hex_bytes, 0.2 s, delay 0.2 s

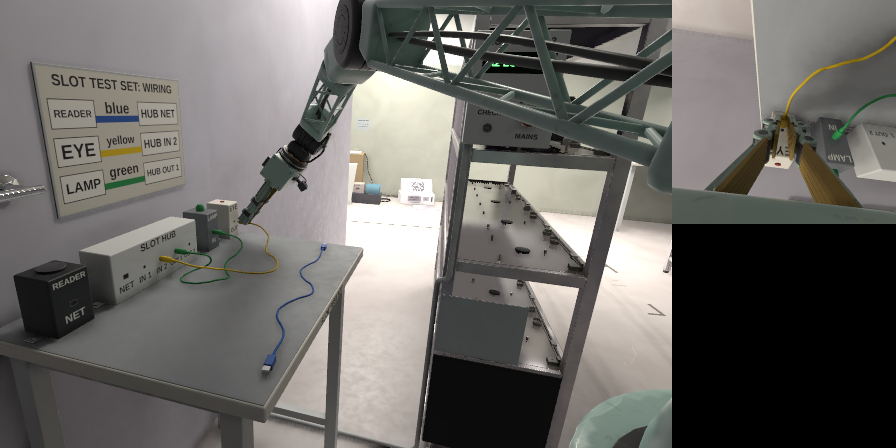R -270 340 1185, -60 78 16, -26 0 -97, 12. Base. Camera 418, 1 29 96, 100 -4 0

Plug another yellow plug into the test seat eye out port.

7D280A82F800800800FF4800800800
